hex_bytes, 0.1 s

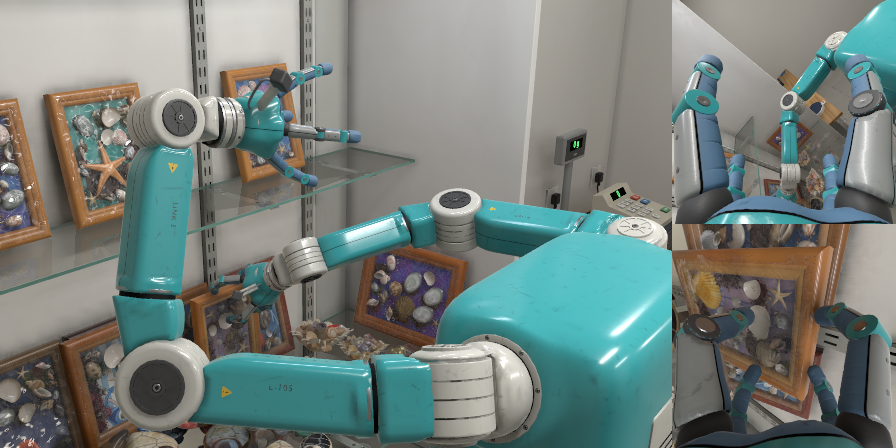R -197 634 1390, -67 58 46, 8 -57 82, 74, tips 0 -43 123, 44 0 123, 0 45 123, -43 0 123. L -23 202 984, 78 15 60, 61 2 -79, 126, tips 0 73 123, 73 0 123, 0 -73 123, -73 0 123. Camera 837, 0 32 95, 100 -1 0

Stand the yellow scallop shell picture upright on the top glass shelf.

7D27B878282B7D98006DB800800800800800800800800800800800800800800800800800800000800800800800800800800800800800800800
